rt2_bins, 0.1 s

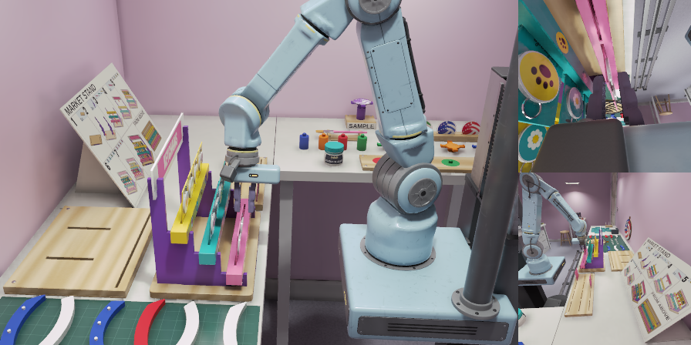R 409 79 947, 3 25 -97, -100 -2 -3, 16. Base. Camera 308 1057 1498, 6 -90 -44, -100 -6 0

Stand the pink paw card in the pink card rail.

0 129 113 130 128 128 128 198 128 128 128
